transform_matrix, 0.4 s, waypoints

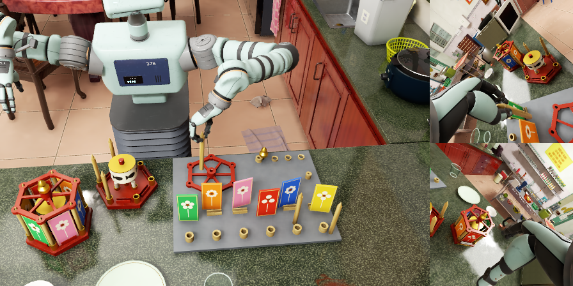R 386 -339 354, 0 0 -100, 100 0 0, 81, tips 13 -10 103, 18 89 104, 3 90 105. L 510 192 281, -1 3 -100, -44 90 3, 6, tips 14 -30 104, 19 -49 103, 3 -48 102. Base. Camera 1349 159 1036, -73 6 -68, 8 100 0
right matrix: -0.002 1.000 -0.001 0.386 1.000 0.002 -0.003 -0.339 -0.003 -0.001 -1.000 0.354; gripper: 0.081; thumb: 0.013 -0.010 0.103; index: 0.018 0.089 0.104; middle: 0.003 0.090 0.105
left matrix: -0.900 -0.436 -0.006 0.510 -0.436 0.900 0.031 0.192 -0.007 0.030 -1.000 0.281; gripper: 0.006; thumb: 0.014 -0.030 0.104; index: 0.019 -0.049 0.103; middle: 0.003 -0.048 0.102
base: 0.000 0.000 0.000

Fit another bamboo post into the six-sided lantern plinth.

right matrix: -0.001 1.000 -0.001 0.387 1.000 0.001 -0.002 -0.340 -0.002 -0.001 -1.000 0.354
left matrix: -0.988 -0.152 -0.016 0.431 -0.152 0.988 0.040 0.072 0.009 0.042 -0.999 0.233; gripper: 0.000; thumb: 0.014 -0.040 0.101; index: 0.018 -0.044 0.101; middle: 0.003 -0.045 0.100
